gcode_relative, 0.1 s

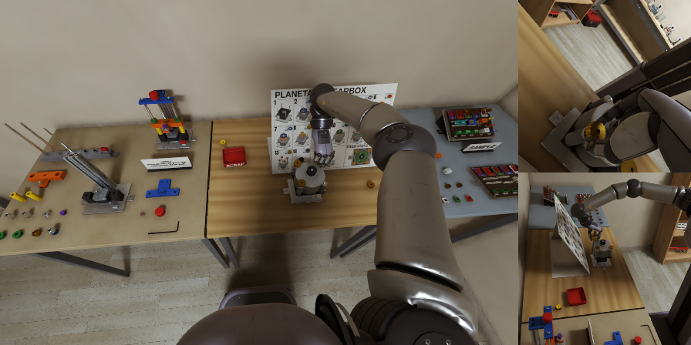R 511 -232 127, 1 0 -100, -100 -2 -1, 11, tips 13 23 105, 13 55 106, 5 38 53, -8 36 48. Base. Camera 122 -6 669, 55 -4 -83, -7 -100 0

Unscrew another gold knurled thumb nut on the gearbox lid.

G91 G1 X0.0 Y0.0 Z0.0 A-0.1 B0.1 C12.9 S0.0
